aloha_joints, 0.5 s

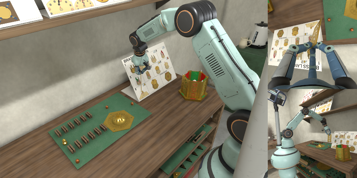R joints 9 36 80 -14 45 -44, 625 -143 1037, 22 -22 -95, 71 70 0, 0, tips 0 -8 146, 5 4 146, -5 4 146. Torso joints 312. Base. Camera -62 533 1587, 61 -55 -57, -69 -72 -5
[0.151, 0.620, 1.405, -0.250, 0.790, -0.775, 0.00, 0.000, -0.008, 0.146, 0.005, 0.004, 0.146, -0.005, 0.004, 0.146, 0.312, 0.000, 0.000, 0.000]

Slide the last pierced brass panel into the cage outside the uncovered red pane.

[0.322, 0.591, 1.388, -0.290, 0.871, -0.653, 0.14, 0.000, 0.012, 0.133, -0.018, -0.011, 0.125, 0.019, -0.011, 0.126, 0.312, 0.000, 0.000, 0.000]
